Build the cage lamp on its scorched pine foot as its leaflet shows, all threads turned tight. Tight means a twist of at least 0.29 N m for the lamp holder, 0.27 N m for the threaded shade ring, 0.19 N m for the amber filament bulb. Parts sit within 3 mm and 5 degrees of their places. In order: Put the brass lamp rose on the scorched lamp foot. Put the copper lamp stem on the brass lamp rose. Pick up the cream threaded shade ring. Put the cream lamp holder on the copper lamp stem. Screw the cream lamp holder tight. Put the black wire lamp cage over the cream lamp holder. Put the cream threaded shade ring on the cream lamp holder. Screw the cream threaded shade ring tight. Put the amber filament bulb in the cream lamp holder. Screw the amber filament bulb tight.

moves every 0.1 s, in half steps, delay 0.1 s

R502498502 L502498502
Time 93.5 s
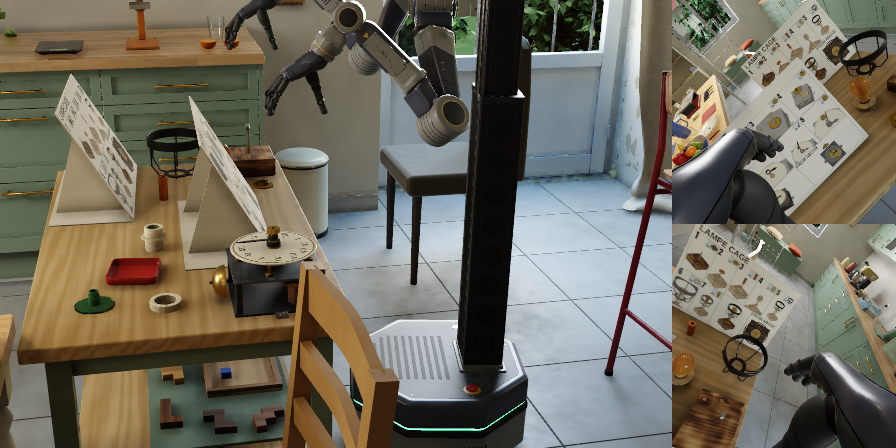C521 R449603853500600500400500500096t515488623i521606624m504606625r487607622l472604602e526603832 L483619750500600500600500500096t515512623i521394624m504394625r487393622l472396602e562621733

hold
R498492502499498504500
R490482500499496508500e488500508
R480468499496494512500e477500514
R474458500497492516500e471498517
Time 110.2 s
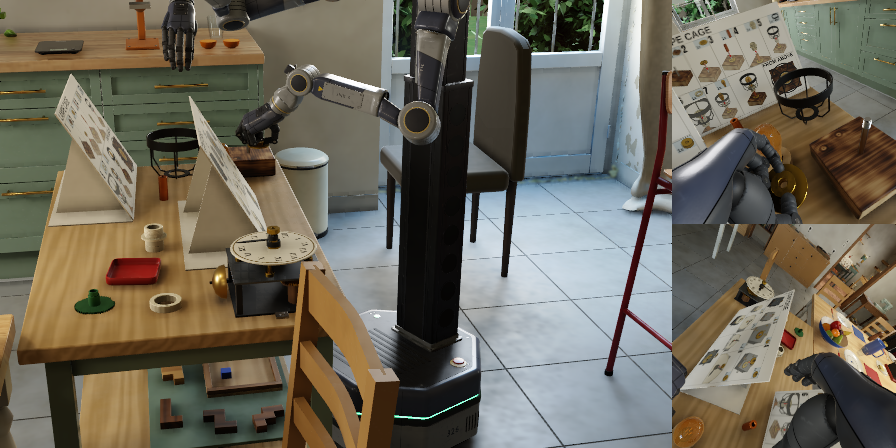C521 R415603800500600500504500400096t515488623i521606624m504606625r487607622l472604602e432586891 L452652817501593537600500499014t518474607i517434608m506456564r490459557l479460552e545627762

L465444577502528500500r499499499e405450488
L465470579500524500500t500492496r499498499l500499499
L468494570500516502500
L480516545502510502500
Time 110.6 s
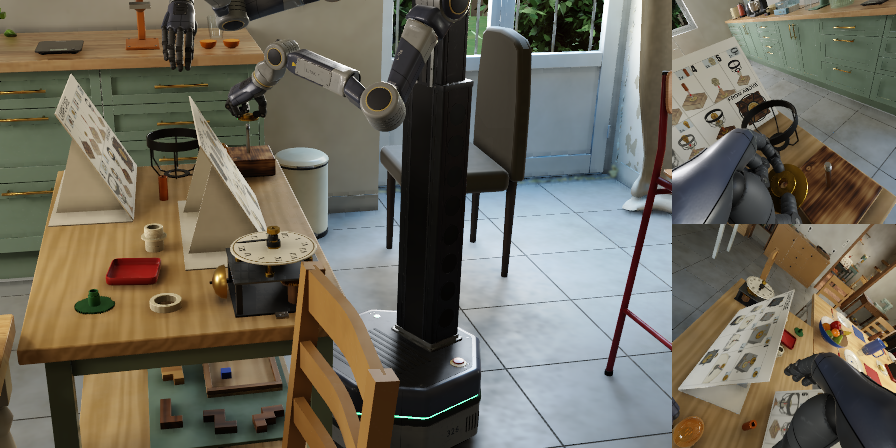C521 R414603800500600500504500400096t515488623i521606624m504606625r487607622l472604602e432586891 L445645833508593536598499482014t517474607i518434608m506455563r490457556l478458551e527618764

L491528519
L500522502
L505508497500500500500
hold
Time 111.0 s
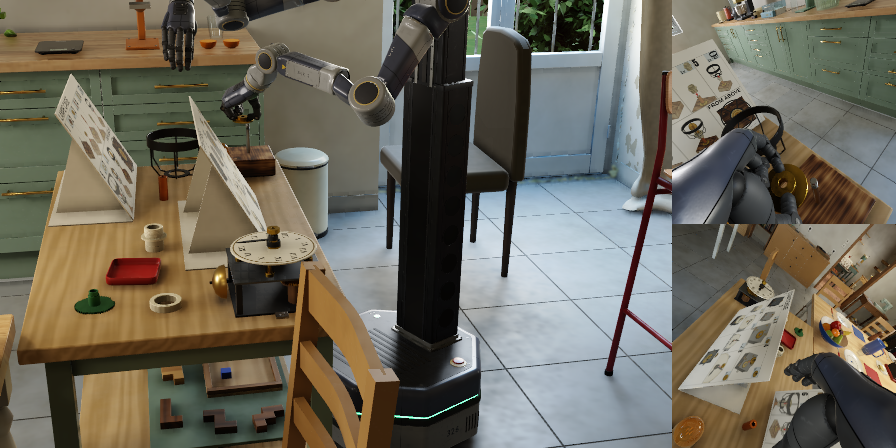C521 R415603800500600500504500400096t515488623i521606624m504606625r487607622l472604602e432586891 L443649837508593537598499479014t517474607i518434608m506455563r490457555l478458551e526619765

L502498500
Rt500504501i500496501m500496500r500496500l500497502 L501498504
Rt500512501i500488501m500488500r500488500l500491505 L505502517502500498500
Ri500487501m500488500r500488500 L511506532505500495500
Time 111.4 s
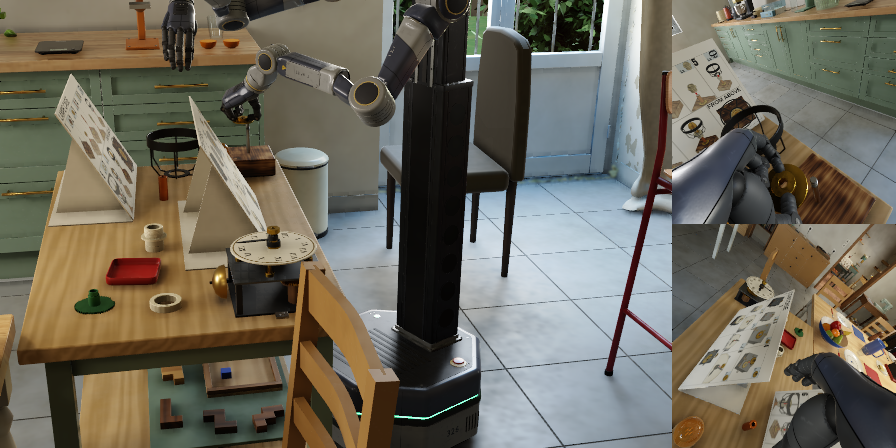C521 R414603800500600500504500400093t515493624i521600626m504601625r488601622l472601604e432586891 L443650838509592537598499479014t517474607i518434608m506455563r490457555l478458551e525619766

Rt500512500i500489500m500488500r500488500l501491504 L512508540505500495500
Rt500512500i500489500m500488500r500488500l501490503 L510510538503500494500
Rt500513500i500489500m500488500r500488500l500490502 L507512521
Rt500512500i500489500m500488500r500489500l500493501 L505514507
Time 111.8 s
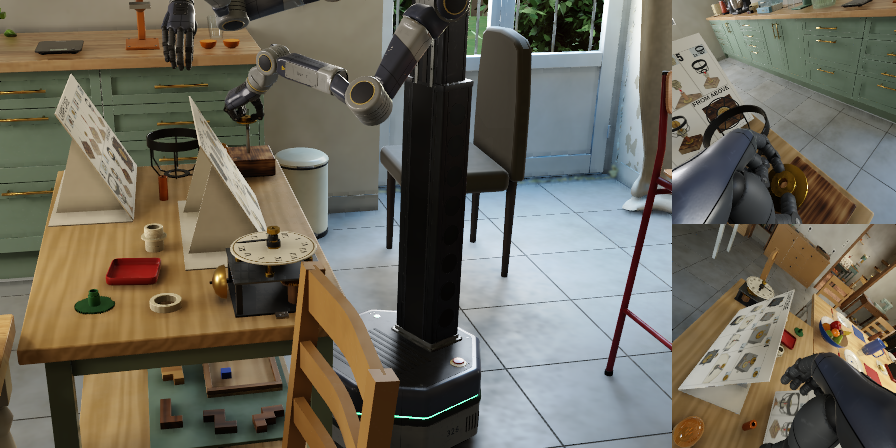C521 R415603800500600500504500400061t515509624i521584626m504585625r488585622l473587609e432586891 L445652846513591539598495479014t517474607i518434608m506455563r490457555l478458551e523619770

Rt500508500i500498500m500499500r500495500l500495500 L504524501502500500500
Rt500501500i500498500m500498500r500498500 L504534499
Rt500503500i500496500m500498500r500498500l500496500 L502548500e506506503
Rt501514498i500490499m500493499 L502554500
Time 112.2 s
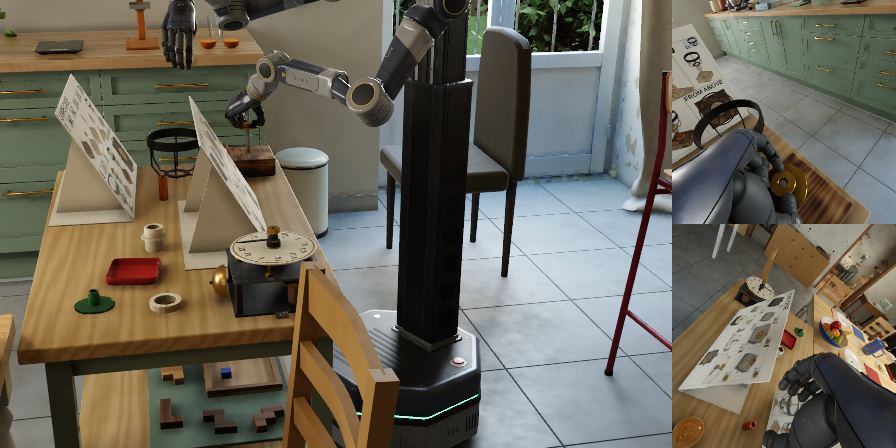C521 R415603800500600500504500400050t515515624i521580626m504581625r488580622l473582609e432586891 L445659846513591540598496479014t518474607i518434608m506455563r490457555l478458551e525621771

Rt500502500i500498500m500499500 L502558500
Rt500497500i500502500m500499500 L502558500
Rm500501500 L502544498
L504528499
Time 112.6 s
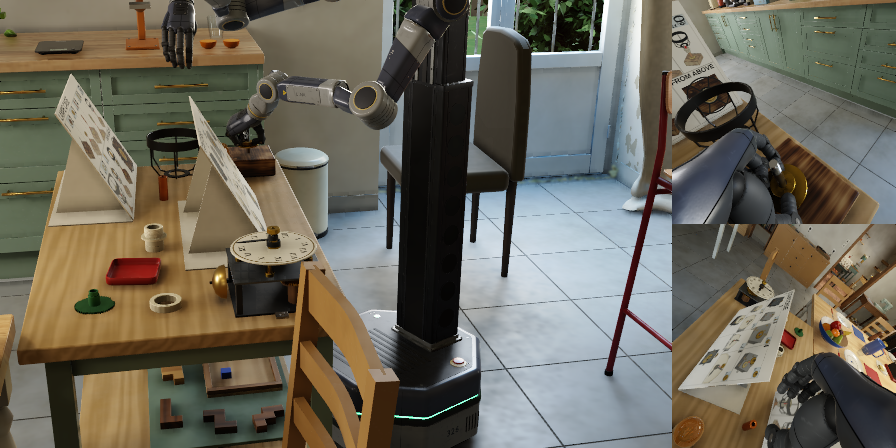C521 R415603800500600500504500400043t515519624i521576625m504577625r488578622l472580609e432586891 L445671846513591540598495479014t518474607i518434608m506455563r490457555l478458551e527623773

L504512499
hold
hold
L502502500
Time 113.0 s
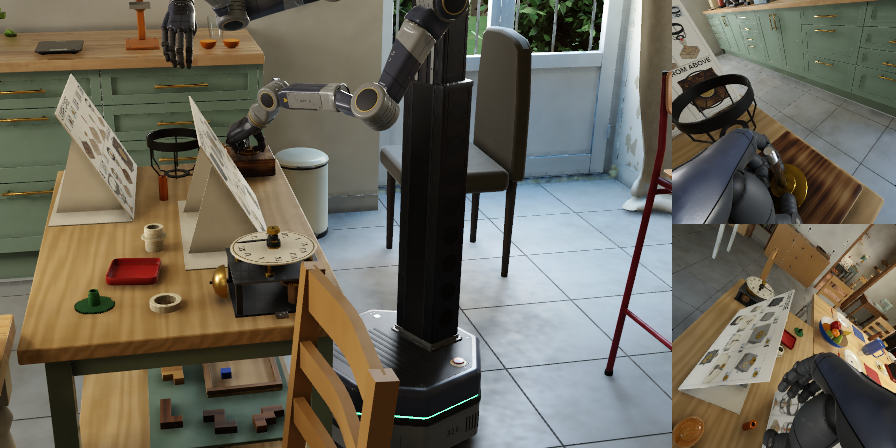C521 R415603800500600500504500400046t515517624i521577625m504577625r488578622l472580609e432586891 L445674846512591540598496479014t518474607i518434608m506455563r490457555l478458551e528623773

hold
R504498499
R505498497
hold
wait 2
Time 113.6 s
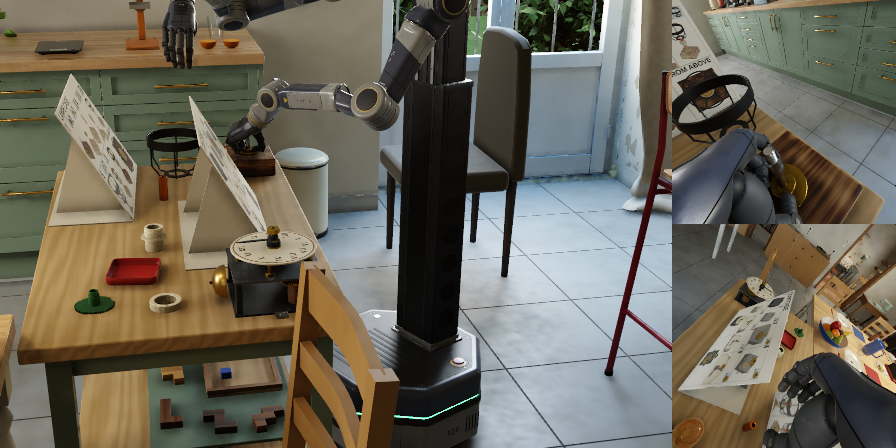C521 R415602800500600500504500400046t515517624i521577625m504577625r488578622l472580609e432586891 L445674846512591540598496479014t518474607i518434608m506455563r490457555l478458551e528623773

R497494495 L504500501t500496498i501505498
R488494488500502500500 L504494501t500499500i500501500
R479518478500504500500 L502476500t500502500i500499500
R472550473500506500500 L502452498t500504501i500497500
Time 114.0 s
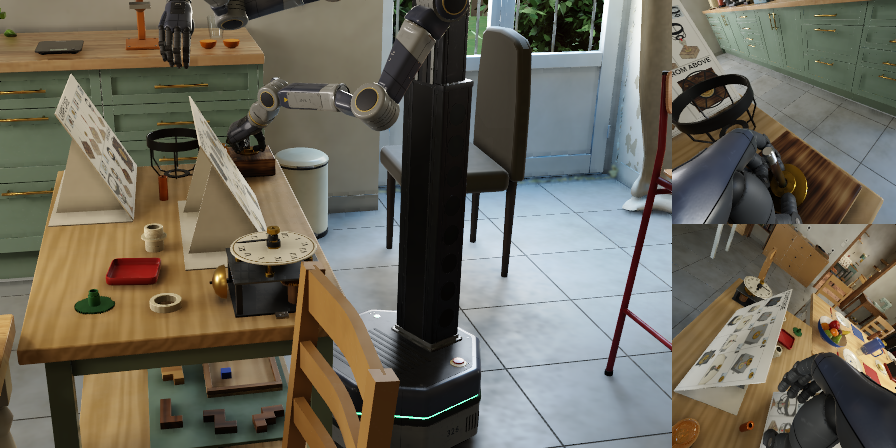C521 R411605796500600500502500400046t515517624i521577625m504577625r488578622l472580609e432585888 L445670846513591540598496479015t518475607i518434608m506455563r490457555l478458551e527623773

R468574470500508500500 L502430498t499505500i499495500m500500501
R468586470500510502500e510530479 L502414498t499506500i499491500m500501505r500501502l500501501e477476482
R472592473500512502500e509530481 L510410489496502501500t499504499i499493499m500500506r500502506l501502505
R476594476500514500500 L522414479491506503500i499496499m500500506r500502504l500502504
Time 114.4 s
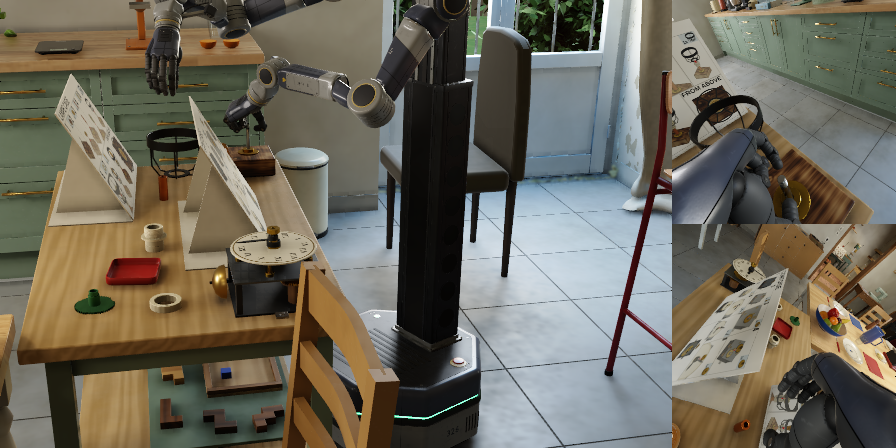C521 R403625790500600500494500400046t515517624i521577625m504577625r488578622l472580609e434592884 L446652844512592538597496478026t517481607i517425608m506456568r490458559l478460554e525619769

R479596478500514500500 L530414468487508504500m500500506r500502506l501501506
R483598483500514502500 L535410461483508505500m500501505r500501505
R486600486500514502500e519536485 L540412456481508505500l501500504
R490598488500512502500e519532483 L542414454479510507500r500500502
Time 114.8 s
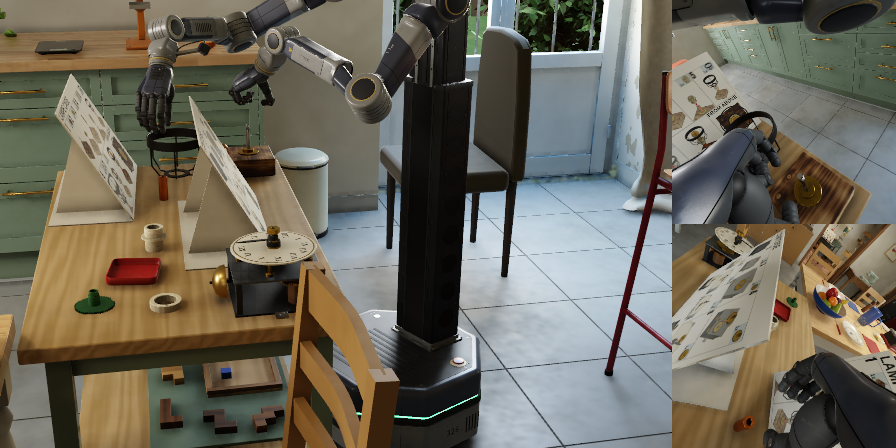C521 R399645787501600501485501401046t515517624i521577625m504577625r488578622l472580609e438600880 L452635836510596527596497474026t516482606i516424607m506457574r490460565l479461559e523614762

R493596493500510502500e519532481 L542416452478512509500r500500501
R497592495498508502500e519530481 L545418451478512511500r500500501
R500570498e517524485 L547418449478512509500
R502544498500502500500e510514487 L547422449481510507500
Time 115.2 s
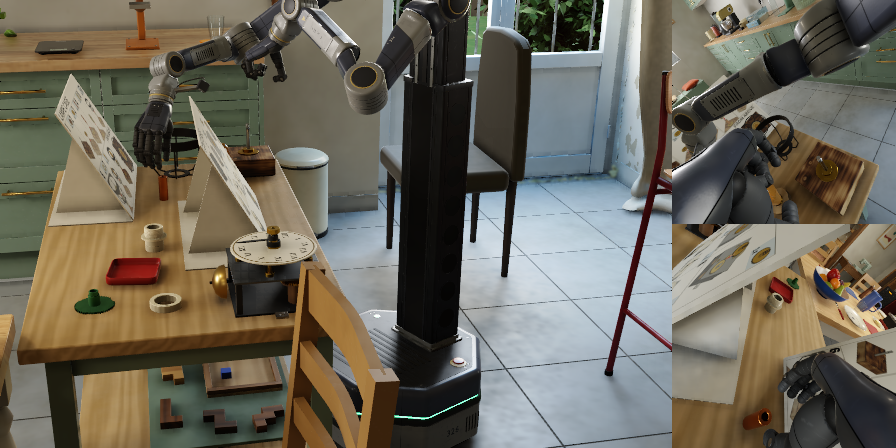C521 R398665785500600500479500402046t515517624i521577625m504577625r488578622l472580609e442607877 L463615823503600508594500465026t516482606i516424607m506457574r490460566l479461560e521606754

R502520500 L545432449485508506500
L541444450489506504500e508466463
L531468462491504503500
L522494479496502501500
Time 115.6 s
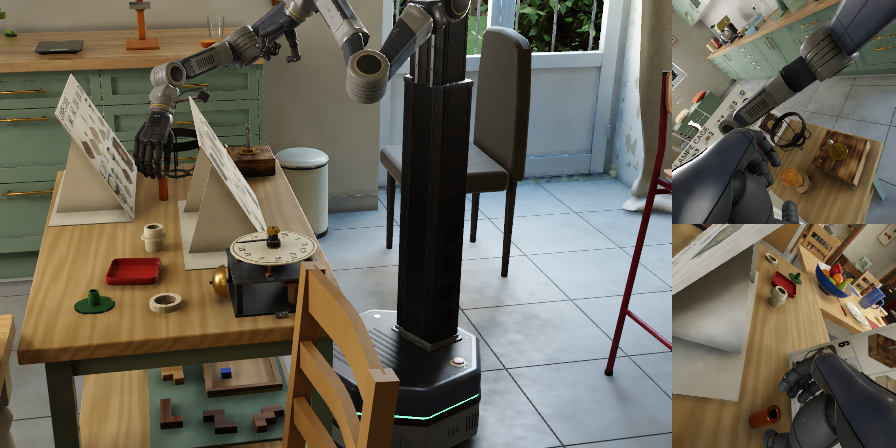C521 R398667785501600500479501402046t515517624i521577625m504577625r488578622l472580609e442608876 L470606814500600501592500462026t516482606i516424607m506457574r490460566l479461560e523599746

R502498500 L512502492
hold
hold
hold
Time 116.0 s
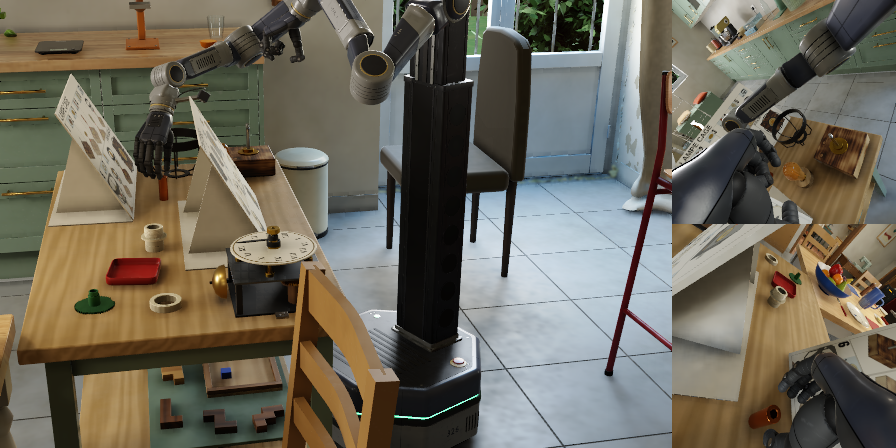C521 R398667785501600500479501402046t515517624i521577625m504577625r488578622l472580609e442608876 L471606813500600501592500462026t516482606i516424607m506457574r490460566l479461560e524600746

hold
R504512501t500505500i500495500m500496500r500495500l500496500
R502526500500500502500
R502530500t500505500i500495500m500496500r500495500l500496500
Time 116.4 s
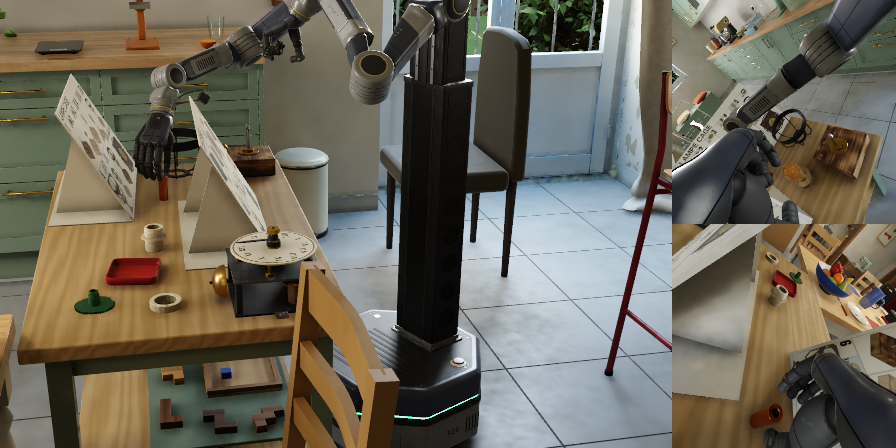C521 R397671785500600500479500402038t515521624i521573625m504574625r488573622l472576609e443609875 L471606813500600501592500462026t516482606i516424607m506457574r490460566l479461560e524600746

R502528500t500504500i500495500m500496500r500495500l500496500
R504526501t500503500i500495500m500496500r500495500l500495500
R504520501t500503500i500495500m500496500r500495500l500495500
R502510500t500503500i500494500m500496500r500495500l500495500
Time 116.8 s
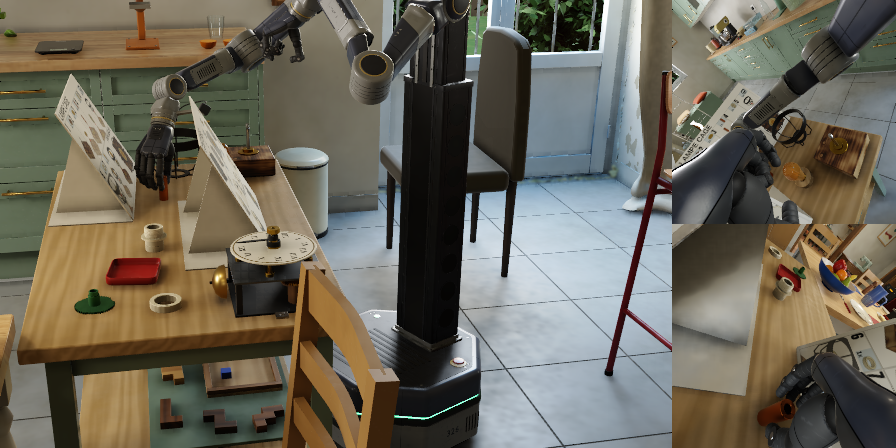C521 R398676785500600500479500402029t515524624i521567626m504569625r488567622l472571609e445611874 L471606813500600501592500462026t516482606i516424607m506457574r490460566l479461560e524600746

Rt500504500i500495500m500496500r500495500l500495500
Rt500504500i500494500m500496500r500495500l500495500
Rt500504500i500494500m500496500r500494500l500495500
Rt499499500i500494500m500496500r500494500l500494500
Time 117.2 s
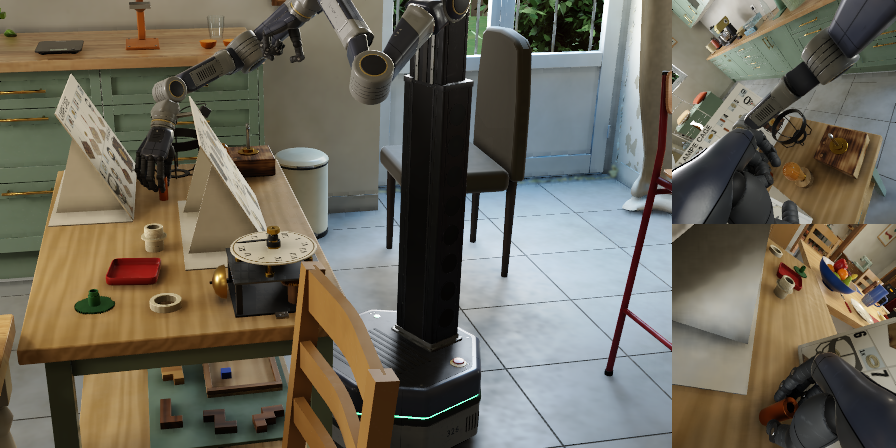C521 R398677785500600500479500402021t516527624i521561626m504565625r488562622l472565609e445611873 L471606813500600501592500462026t516482606i516424607m506457574r490460566l479461560e524600746

Ri500499499m500496500r500494500l500494500
Ri500500499m500496500r500494500l500494500
Rm500496501r500494500l500494500
Rt500501500m500496500r500495500l501494500
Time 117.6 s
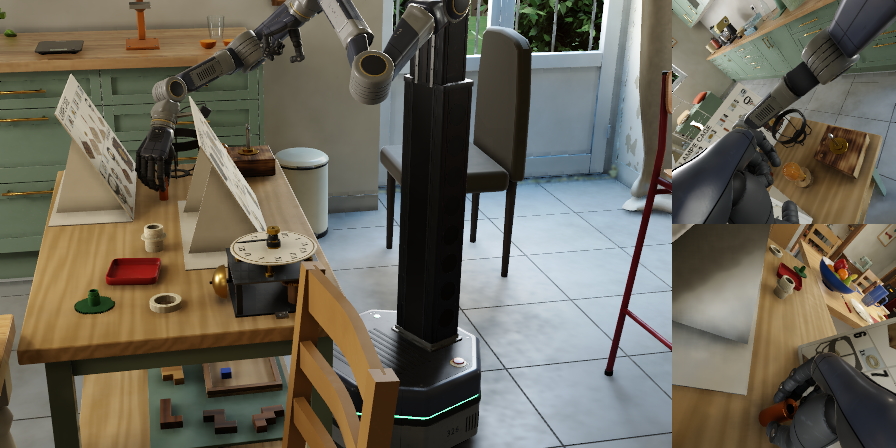C521 R398677785500600500479500402020t515526624i521560625m504560625r488554622l472557609e445611873 L471606813500600501592500462026t516482606i516424607m506457574r490460566l479461560e524600746

Rm500495500
Rm500494500
R502494500t501507499i500498499m500499499r500502500l500502500
R504476503500498500500t501515497i500495498m500498498
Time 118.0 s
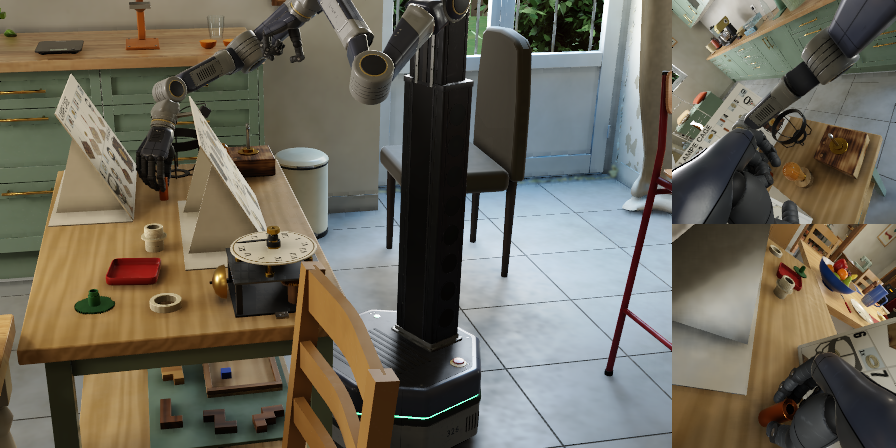C521 R398676785500600500479500402016t515527625i521560625m504557626r488552622l473555609e445611873 L471606813500600501592500462026t516482606i516424607m506457574r490460566l479461560e524600746

R503452509500496500500t501516496i500494498
R500426524500492500500t501516496i499492498m500496498e483478530
R501410541500486500500t501517495i499489497m500494497e483474544
R506410560500482500500t501519494i499487496m501493497e489480555
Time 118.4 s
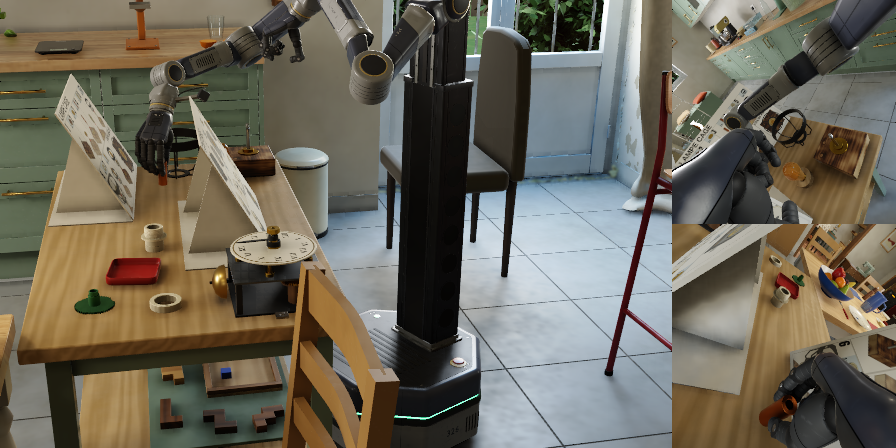C521 R397662790499600500485500401014t515530624i521561626m504557625r488553622l473556610e442607881 L471606813500600501592500462026t516482606i516424607m506457574r490460566l479461560e524600746

R512420573500480500500t502521492i499485494m501492496e494486560
R519430582500478498500t502524491i499484494e502488563
R526438587500476498500t503525491m500491496
R536446591500472498500
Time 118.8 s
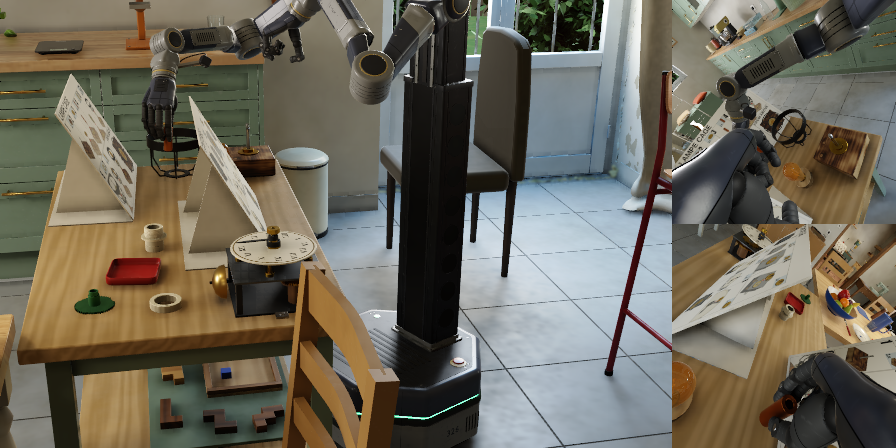C521 R401646808499600500501500400013t515531624i522560625m504557625r488553622l473556610e443605896 L471606813500600501592500462026t516482606i516424607m506457574r490460566l479461560e524600746

R546454591502470498500
R557462586502472498500e524500561
R565468582500472498500e531502560
R574474577500472498500e539510555
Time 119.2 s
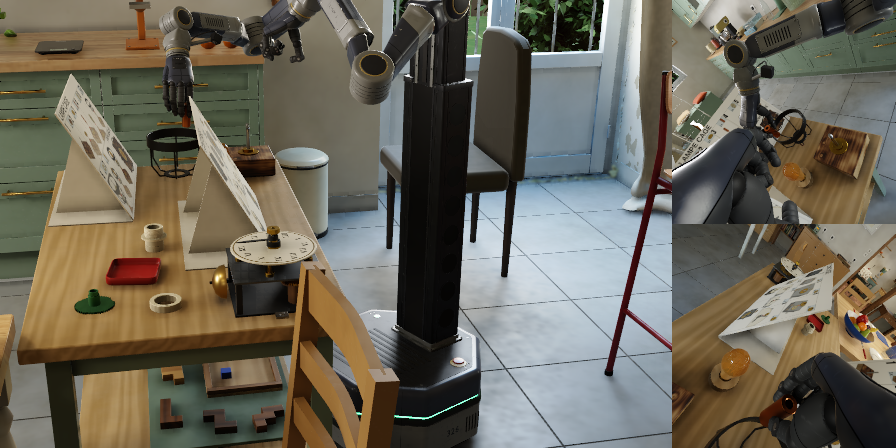C521 R412638827499600500522500403013t515531624i522560626m503557625r488553622l473556610e449606910 L471606813500600501592500462026t516482606i516424607m506457574r490460566l479461560e524600746

R584480571500474498500e546514550
R593488560500476498500e553520545
R599496553500480498500i498483493e559524538
R599504541500484498500e562528531
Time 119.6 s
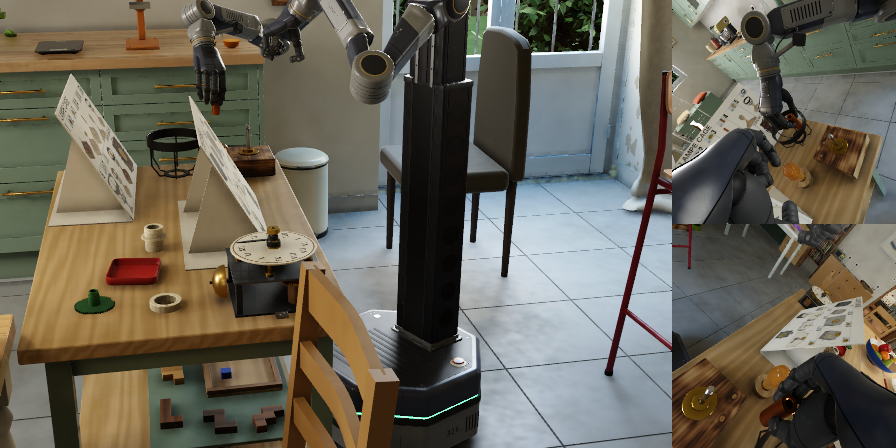C521 R434635842499600500540500408013t515531624i521560626m503557625r488553622l473556610e462611921 L471606813500600501592500462026t516482606i516424607m506457574r490460566l479461560e524600746

R590514529500486498500e562528520
R564522515500490498500
R534524506502494500500
R514516500
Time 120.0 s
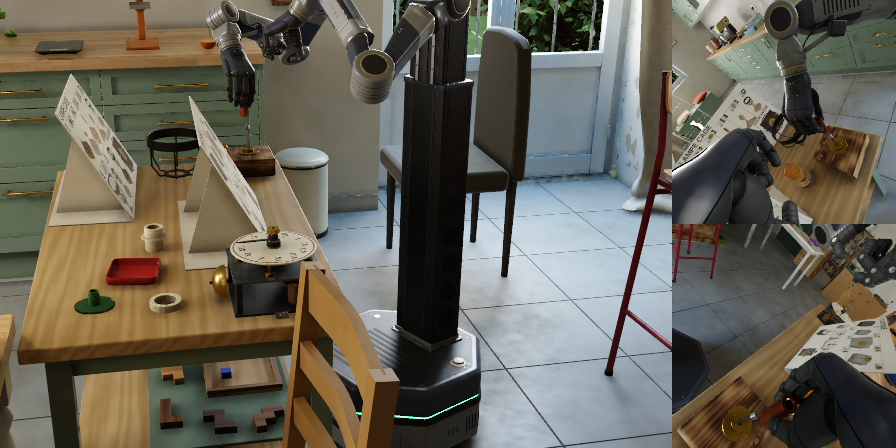C521 R445640846499600500546501411013t515531624i520560625m503556625r488553622l473556610e473616923 L471606813500600501592500462026t516482606i516424607m506457574r490460566l479461560e524600746

hold
Rt502525490m502493496
hold
R504498501498500498500
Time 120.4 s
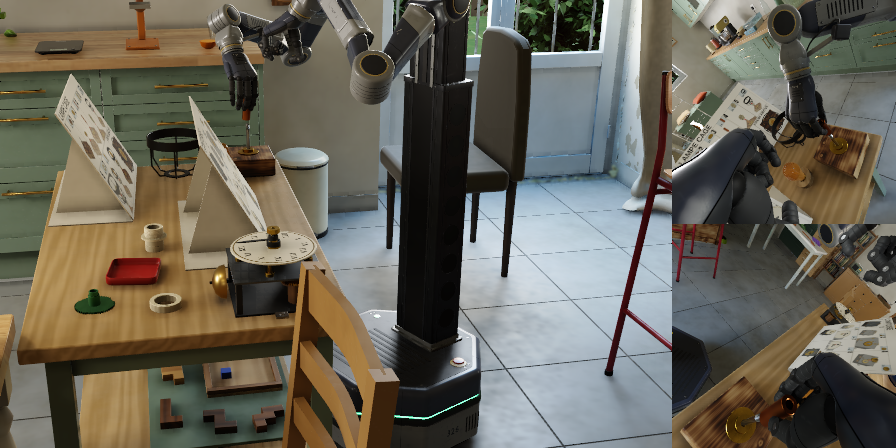C521 R445641845499600500546501411013t515531624i520560626m504557625r488553622l473556610e473616923 L471606813500600501592500462026t516482606i516424607m506457574r490460566l479461560e524600746

R504502501497500493500
R502506502496500489500t501524491
R500510502496498489500
R502512500495498493500
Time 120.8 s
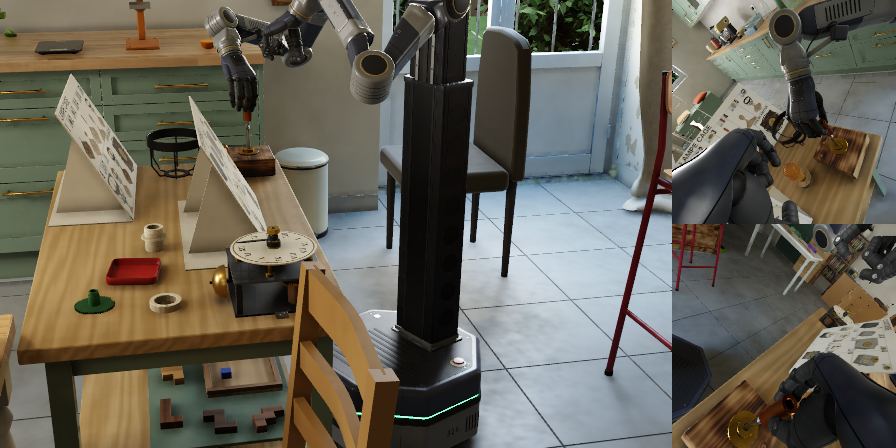C521 R445642846506600497546495412013t515531624i521560626m505558625r488553622l473556610e474617923 L471606813500600501592500462026t516482606i516424607m506457574r490460566l479461560e524600746

R504516501
R504522501
R504536501
R504550501
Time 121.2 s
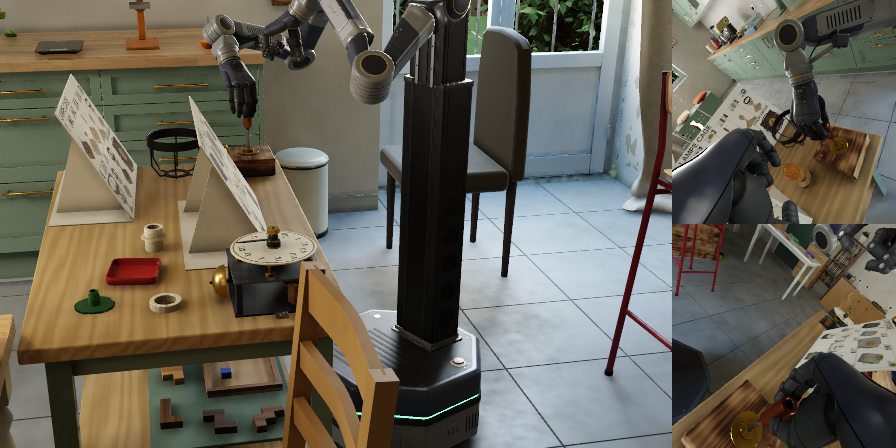C521 R445648846507600496547493412013t514531624i521560626m504558625r488553622l473556610e477619922 L471606813500600501592500462026t516482606i516424607m506457574r490460566l479461560e524600746

R502554500e515510494
R502552500
R504540501
R504526501
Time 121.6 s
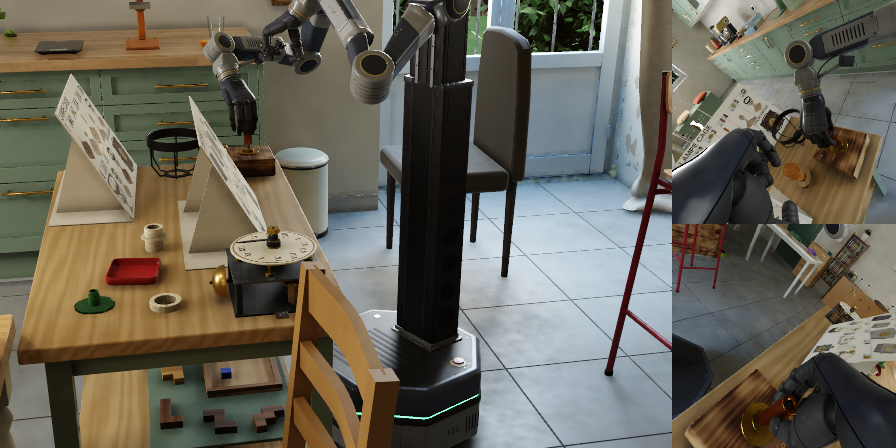C521 R445660846507600496547493412013t513531624i521560625m504558625r488553622l473556610e481622920 L471606813500600501592500462026t516482606i516424607m506457574r490460566l479461560e524600746

R504512501
hold
hold
R504498501t502512497i500491497m500495498
R504492501t501500500i500499500m500499500
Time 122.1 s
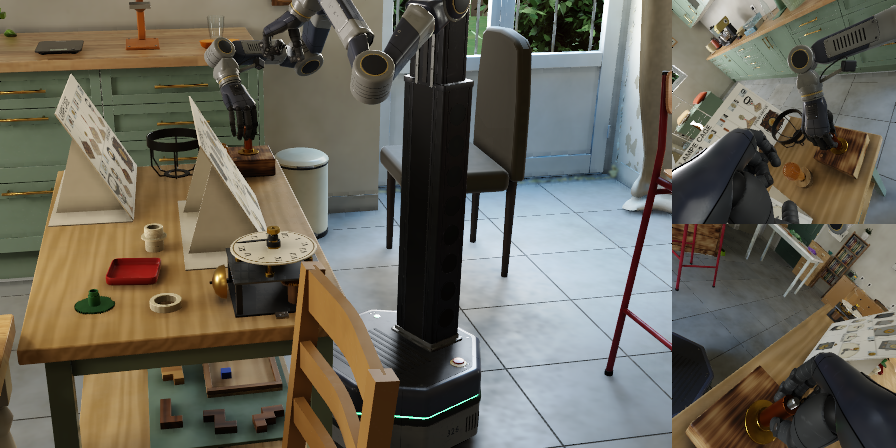C521 R445661846507600496547493412014t513530624i521560625m504558625r488553622l473556610e482622920 L471606813500600501592500462026t516482606i516424607m506457574r490460566l479461560e524600746

R504474501t500499500i500502500m500502500r500502500l500502500
R502450502t500498500i499503500m500503500r500503500l500503500
R496434510500496500500t500497499i500504499m500504499r500505500l500505500
R486428522502492500500t501493500i500507500m500508500r500508499l499510500
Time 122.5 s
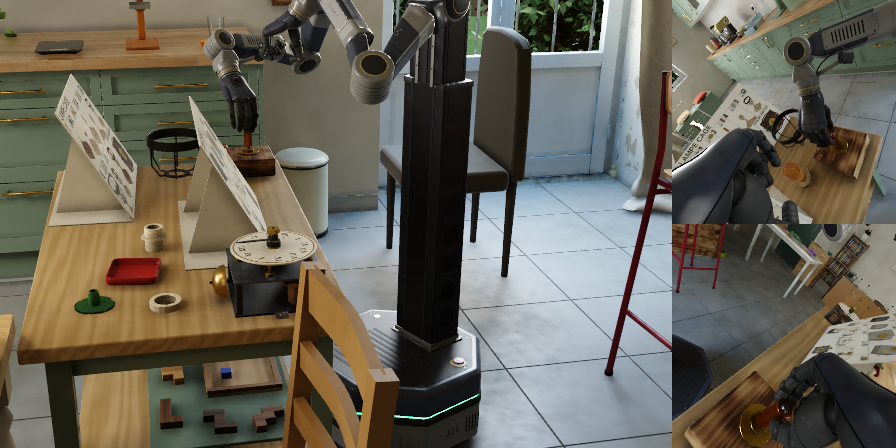C521 R445652847507600496548493412020t513528624i520564625m504562626r488556622l473559609e478620922 L471606813500600501592500462026t516482606i516424607m506457574r490460566l479461560e524600746

R468430543502486502500i500508500m500510500r500511499l500513500e451456524
R455438562501480504500l500511500e451446528
R447446574503474507500i500502500m500503500r500510501l501507500e450430534
R444456578503470507500t501500500e448408542
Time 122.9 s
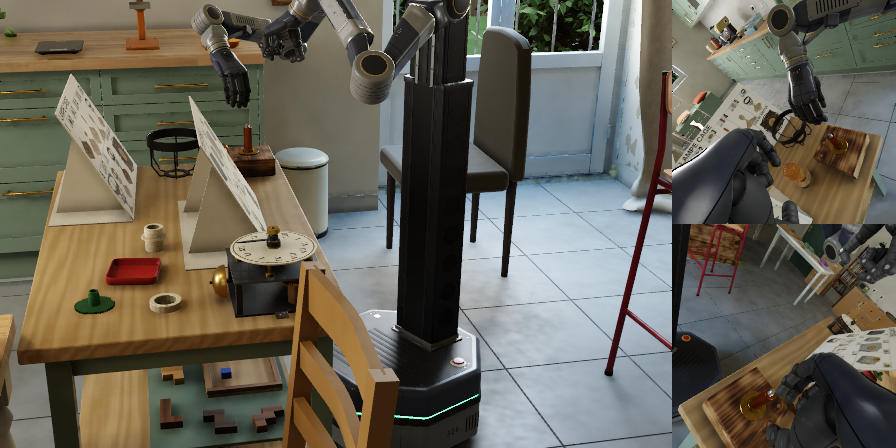C521 R435638859504600499560497420035t514522624i521571625m504571626r488568621l472573610e468608928 L471606813500600501592500462026t516482606i516424607m506457574r490460566l479461560e524600746

R442470580501472504500r500504500e456398543
R447484576501478504500e470414532
R463502555501486504500e484456512
R479516531502492502500
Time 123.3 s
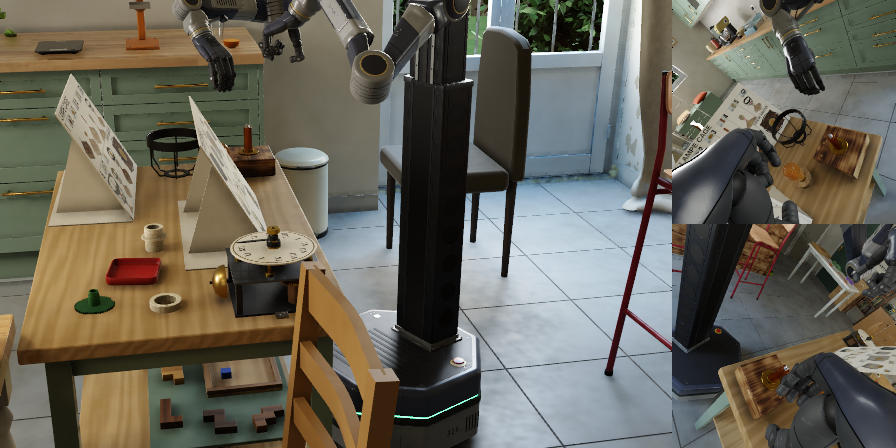C521 R423635876501600500573499432034t515522624i521571625m504571626r488572621l473574610e461591935 L471606813500600501592500462026t516482606i516424607m506457574r490460566l479461560e524600746

R492514513
hold
R504500499
hold
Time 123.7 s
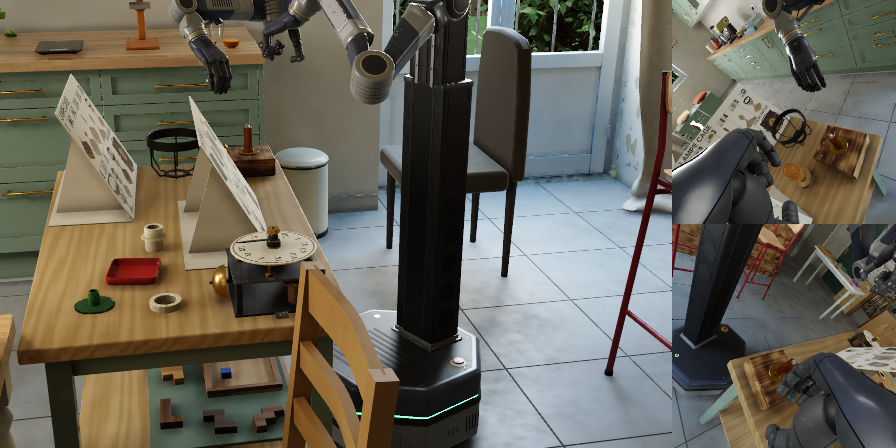C521 R422636877501600500574500433034t515522624i521571625m504571626r488572621l473574610e461591934 L471606813500600501592500462026t516482606i516424607m506457574r490460566l479461560e524600746

hold
B501503499
B502508498
B503513496
B504519494
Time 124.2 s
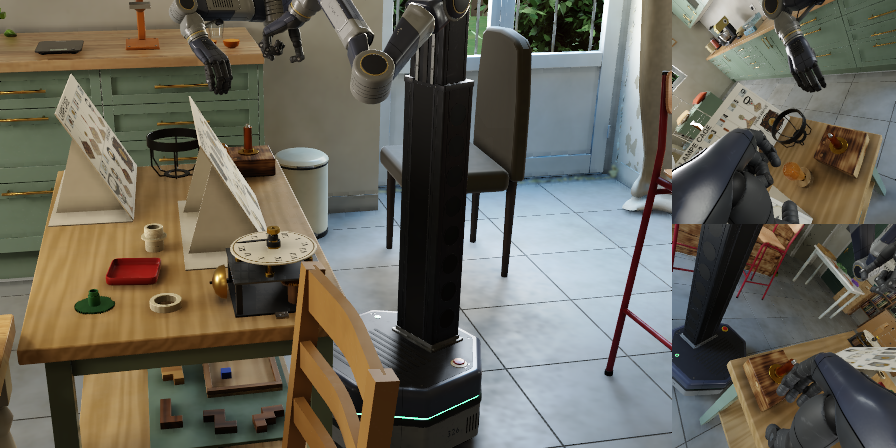C521 R423637875501600500573499432034t515522624i521571625m504571626r488572621l473574610e463591932 L471606811500600501592500461026t516482606i516424607m506457574r490460566l479461560e525600743

B506524492
B507529491
B508534489
B509539487
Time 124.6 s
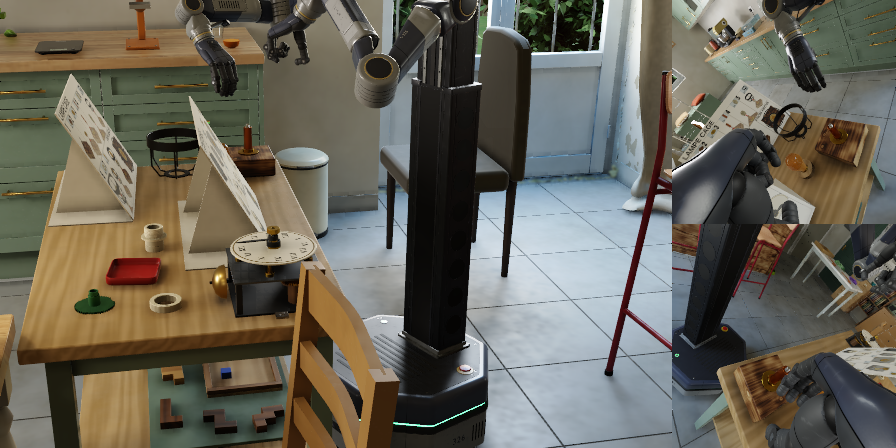C521 R430636866501600500572500430034t515522624i521571625m504571626r488572621l473574610e471591923 L476606801500600501591500459026t516482606i516424607m506457574r490460566l479461560e528600732

B510543486
B511548485
B513552483
B514555482
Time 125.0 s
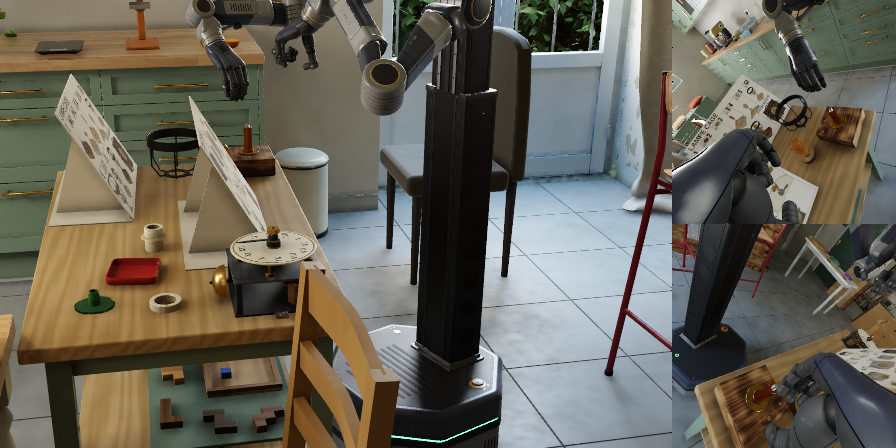C521 R438636855501600500569500427034t515522624i521571625m504571626r488572621l473574610e483591907 L482606788500600501589500455026t516482606i516424607m506457574r490460566l479461560e531600713

B514558481
B515561480
B516563479
B516565479
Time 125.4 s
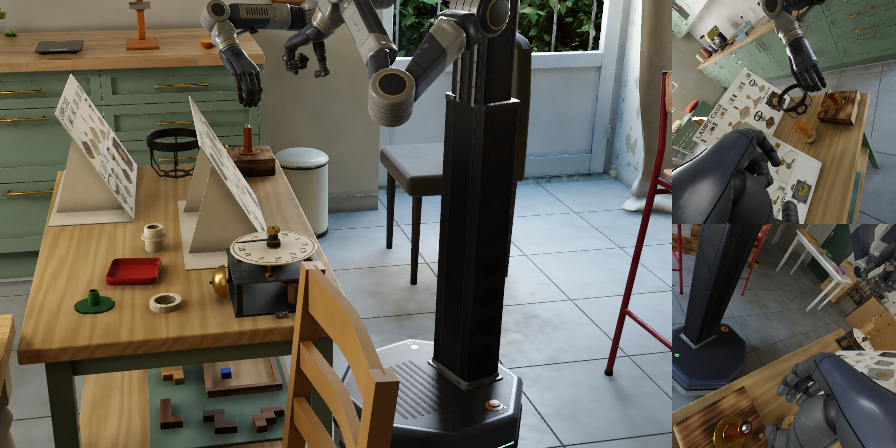C521 R449636836501600500564500423034t515522624i521571625m504571626r488572621l473574610e497591885 L488606767500600501586500450026t516482606i516424607m506457574r490460566l479461560e533600689

B516568479
B517569478
B518570477
B518570477
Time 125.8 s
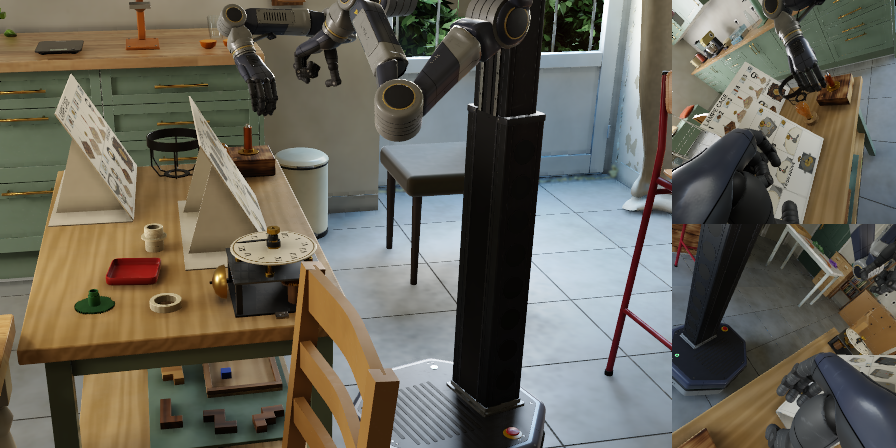C521 R462636811501600500558500419034t515522624i521571625m504571626r488572621l473574610e512591860 L496606739500600501582500443026t516482606i516424607m506457574r490460566l479461560e534600662

B517570477
B517569478
B517569478
B517567478
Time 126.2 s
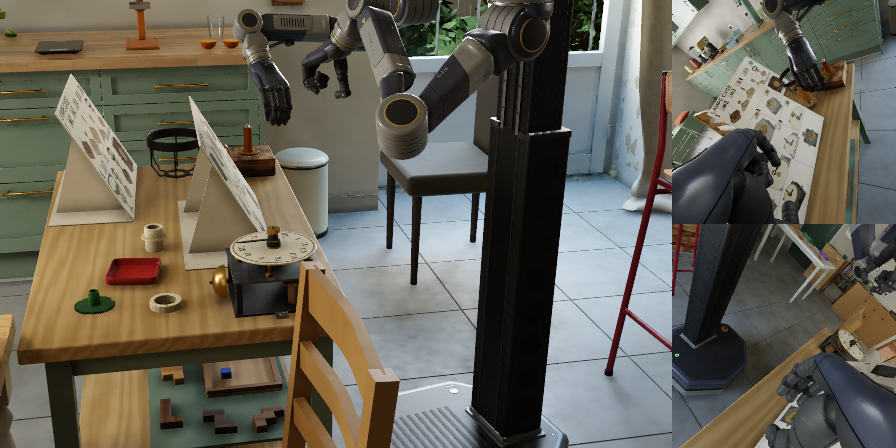C521 R472636788501600500552500415034t515522624i521571625m504571626r488572621l473574610e525591833 L501606714500600501578500437026t516482606i516424607m506457574r490460566l479461560e533600634

B516566478
B516564479
B515561480
B514558481
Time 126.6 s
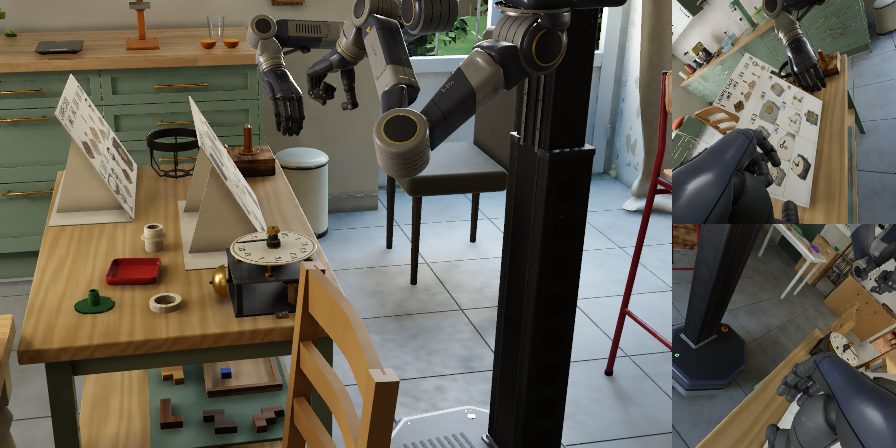C521 R479636769501600500547500412034t515522624i521571625m504571626r488572621l473574610e536591807 L503606693500600501574500433026t516482606i516424607m506457574r490460566l479461560e531600609

B513555482
B513552484
B512548485
B510543486
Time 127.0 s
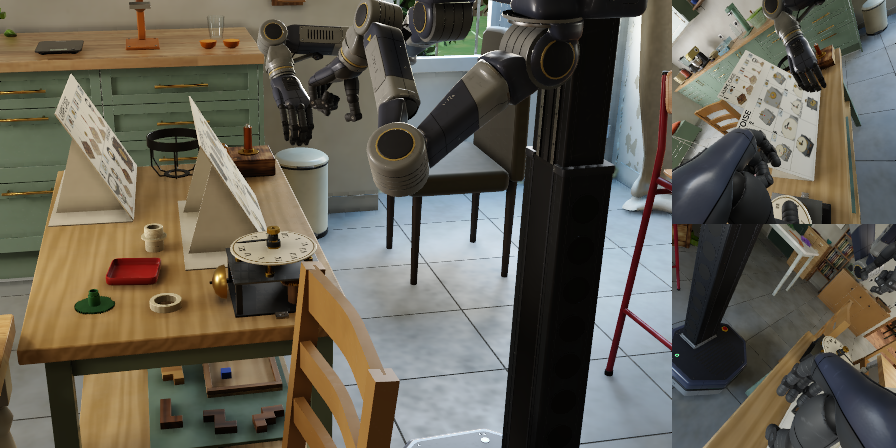C521 R484636750501600500542500409034t515522624i521571625m504571626r488572621l473574610e543591786 L505606673500600501571500429026t516482606i516424607m506457574r490460566l479461560e528600588

B509538487
B508534489
B507530490
B506525492
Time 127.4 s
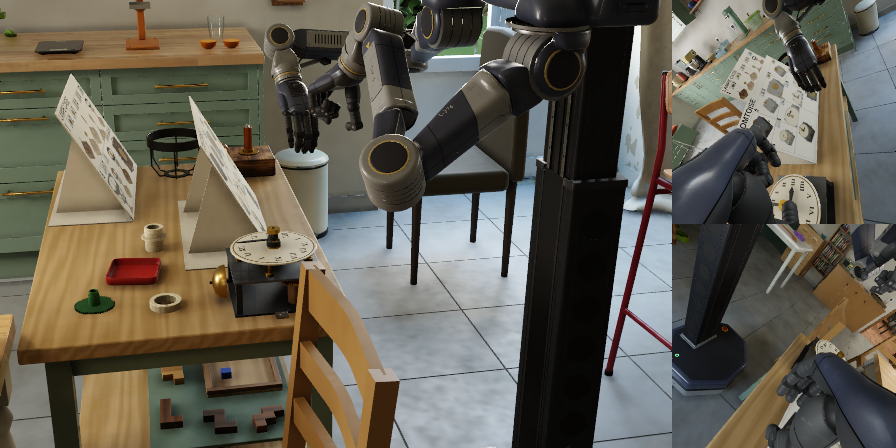C521 R488636736501600500538500408034t515522624i521571625m504571626r488572621l473574610e548591772 L505606658500600501568500426026t516482606i516424607m506457574r490460566l479461560e525600574

B505519494
B503513496
B502508497
hold
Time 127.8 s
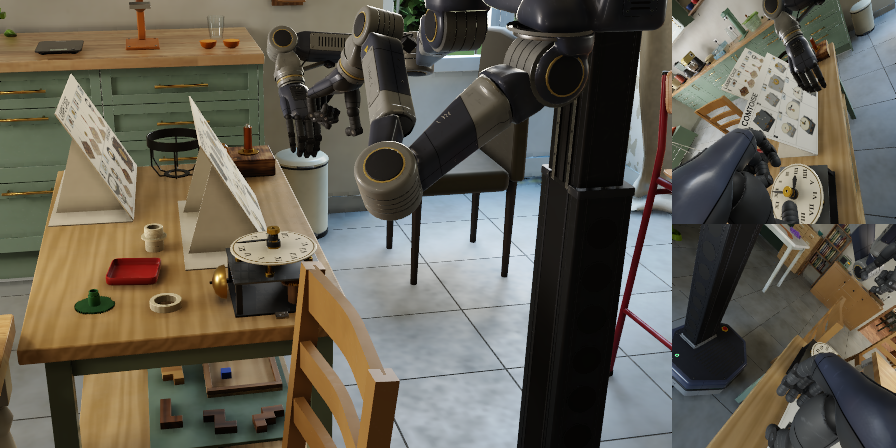C521 R489636731501600500537500407034t515522624i521571625m504571626r488572621l473574610e549591766 L505606652501600501567500425026t516482606i516424607m506457574r490460566l479461560e524600569

hold
hold
hold
hold
